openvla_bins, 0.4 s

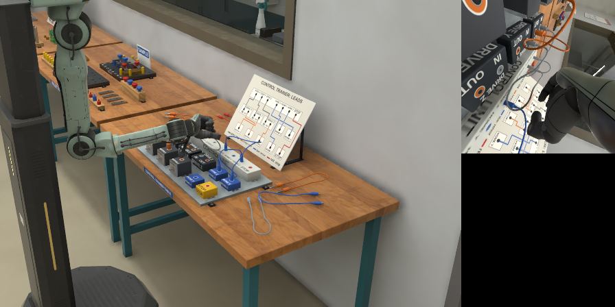R -52 -83 2306, 87 16 47, -38 -41 83, 13, tips 22 33 129, 23 80 131, 8 52 90, -13 48 80. Base. Camera 1078, 1 -90 -44

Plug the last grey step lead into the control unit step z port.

127 124 126 128 128 128 30 128 128 128 128 128 128 128 128 128 128 128 128 128 128 128
